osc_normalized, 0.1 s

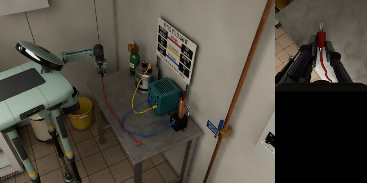R 604 197 137, 12 13 -98, 74 -67 0, 17. Base. Camera -150 -1153 1328, 47 58 -67, 78 -63 0

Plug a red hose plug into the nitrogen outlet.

[0.102, 0.016, 0.084, -0.005, -0.010, -0.152, 0.87, 0.000, 0.000, 0.000]
